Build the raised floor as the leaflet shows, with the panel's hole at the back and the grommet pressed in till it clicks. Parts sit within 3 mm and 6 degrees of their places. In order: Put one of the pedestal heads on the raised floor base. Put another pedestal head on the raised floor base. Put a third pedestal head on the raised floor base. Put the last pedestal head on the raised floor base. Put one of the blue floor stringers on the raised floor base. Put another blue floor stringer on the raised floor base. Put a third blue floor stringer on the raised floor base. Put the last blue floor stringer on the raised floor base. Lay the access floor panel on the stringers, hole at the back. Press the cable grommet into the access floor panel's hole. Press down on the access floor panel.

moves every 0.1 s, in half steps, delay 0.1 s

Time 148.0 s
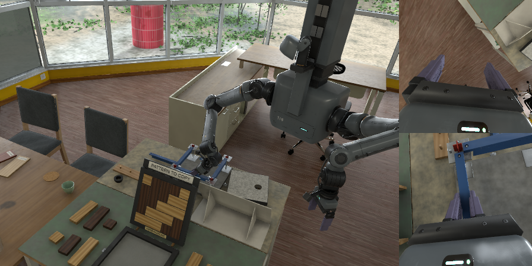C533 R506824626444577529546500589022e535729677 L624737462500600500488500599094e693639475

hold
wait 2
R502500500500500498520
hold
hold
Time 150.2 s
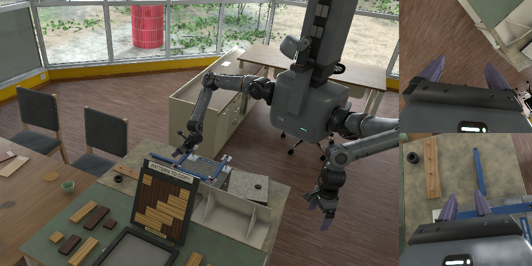C533 R477815664444577529546500589042e530699692 L624737462500600500488500599094e693639475

R439512585
R439512583
R445524577
R451540567
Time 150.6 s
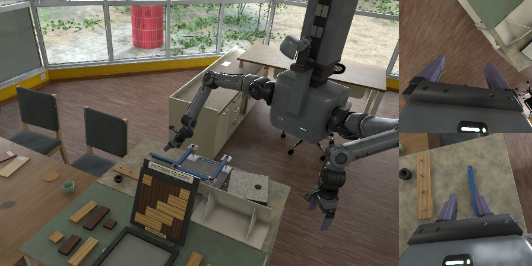C533 R462818683443577529546500589042e531697693 L624737462500600500488500599094e693639475

R467556544
R486570522
R498572508
R502562498
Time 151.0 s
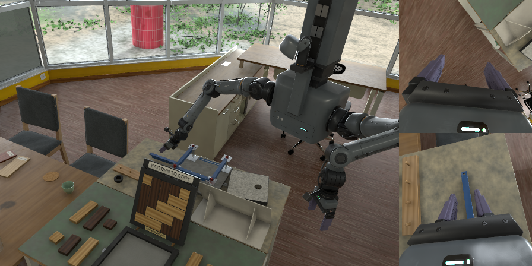C533 R456831692443577529545500589042e533710690 L624737462500600500488500599094e693639475

R500540496
R502516498
hold
hold
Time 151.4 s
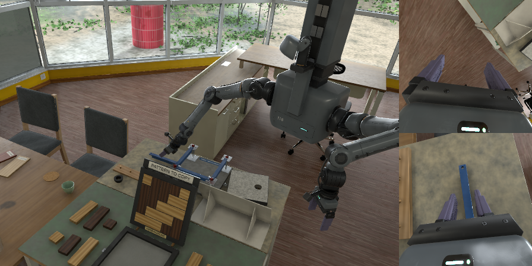C533 R456838692443577529546500589042e534719686 L624737462500600500488500599094e693639475

R502524500
R502548500500502500500
R504552496
R500540498
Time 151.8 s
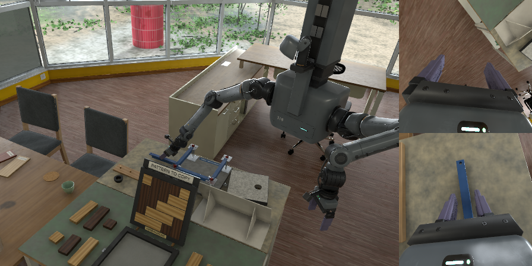C533 R456845692443577529546500589042e536725683 L624737462500600500488500599094e692639475

R500522500
hold
hold
R498500502500500500460
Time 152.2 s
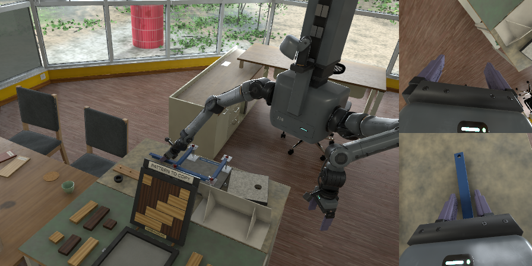C533 R456849692443577529546500589042e537731678 L624737462500600500488500599094e693639475

R500500500500500500460
R500500500500500500460
R500500500
R500500500500500500461
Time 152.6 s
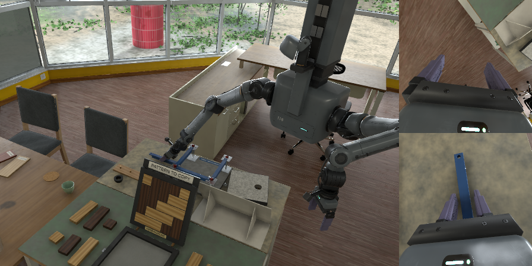C533 R456849692443577530546500589032e537731678 L624737462500600500488500599094e693639475

hold
hold
hold
R500494500
R500468500
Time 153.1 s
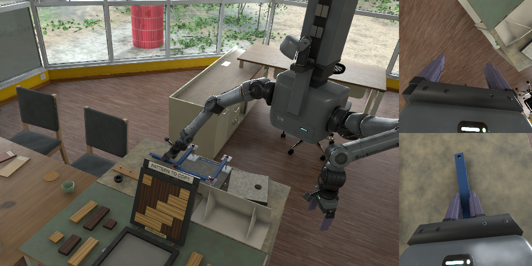C533 R456849692443577529546500589022e537731678 L624737462500600500488500599094e693639475

R498434502
R496412502
R500406498
R510406492
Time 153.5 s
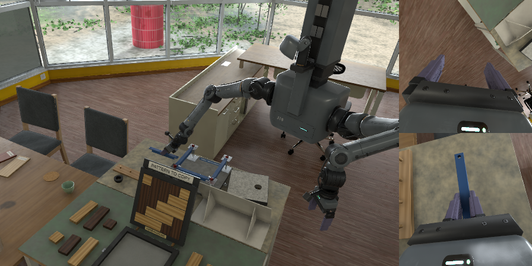C533 R457834692443577530546500589022e534717687 L624737462500600500488500599094e693639475

R522410488
R540422479
R556434469
R571450463
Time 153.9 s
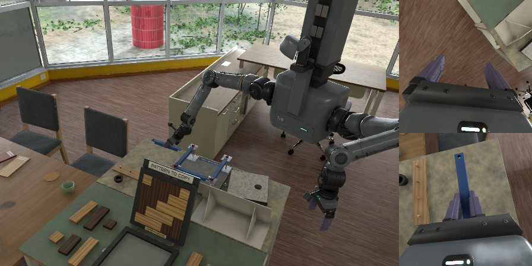C533 R463815688443577529546500589022e531695694 L624737462500600500488500599094e693639475

R577464459
R581472457
R577476459
R560480469
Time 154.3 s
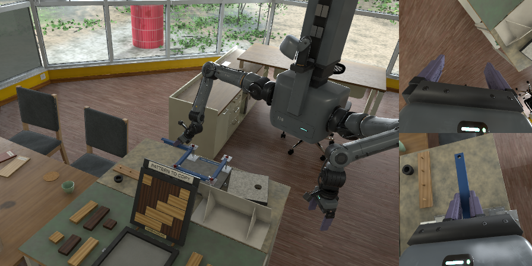C533 R481807679443577530546500589022e530683694 L624737462500600500488500599094e693639475

R542486477500498500500
R522492488
hold
R500500500
